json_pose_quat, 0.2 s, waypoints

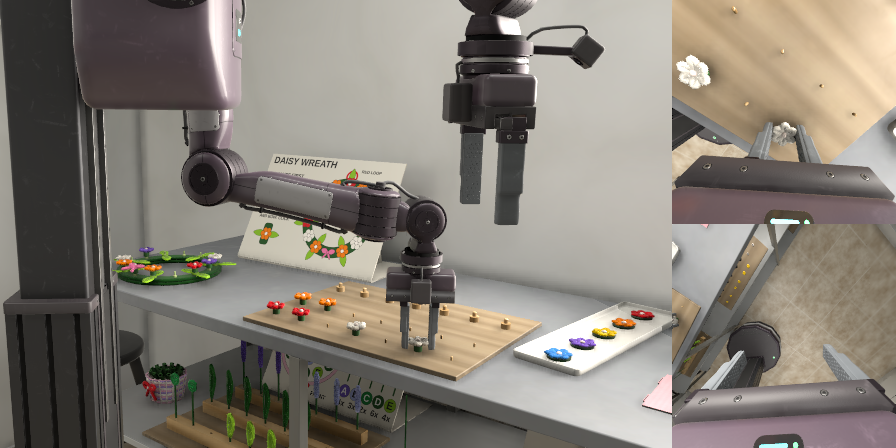R 393 -329 330, 0 0 -100, 0 -100 0, 110. L 423 109 27, 0 0 -100, 99 -17 0, 32. Base. Camera 185 -999 434, 9 98 -18, 100 -9 1
{"right": {"position": [0.393, -0.329, 0.330], "rotation": [0.001, -1.000, 0.000, 0.001], "gripper": 0.110}, "left": {"position": [0.423, 0.109, 0.027], "rotation": [0.001, -0.765, -0.643, 0.001], "gripper": 0.032}, "base": [0.000, 0.000, 0.000]}

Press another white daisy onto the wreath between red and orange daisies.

{"right": {"position": [0.393, -0.329, 0.331], "rotation": [0.000, -1.000, 0.000, 0.000]}, "left": {"position": [0.423, 0.109, 0.037], "rotation": [0.000, -0.765, -0.643, 0.001], "gripper": 0.026}}
